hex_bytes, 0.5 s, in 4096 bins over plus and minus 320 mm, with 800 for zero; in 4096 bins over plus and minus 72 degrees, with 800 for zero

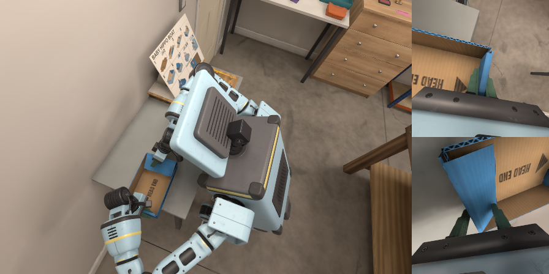R -133 962 394, -39 91 -13, -27 -25 -93, 49. L -138 993 149, 44 89 -13, -28 1 -96, 9. Base. Camera 1881, 10 87 49, 99 -12 0

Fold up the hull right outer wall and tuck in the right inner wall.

7D07D68579D670B72BB0C800800800800800800FFF800800800
